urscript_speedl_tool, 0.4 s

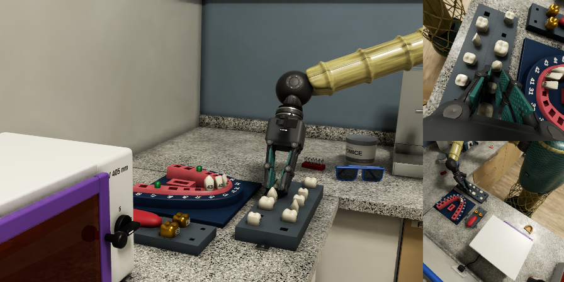R 153 323 983, -19 86 -47, -93 0 37, 20. Base. Camera 380, 1 23 97, 100 -2 0

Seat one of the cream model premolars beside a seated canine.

speedl(in_tool([0.036, 0.002, -0.060, 0.00, 0.00, 0.00]), a=5)
rq_move(255)
set_base([0.000, 0.000, 0.000])
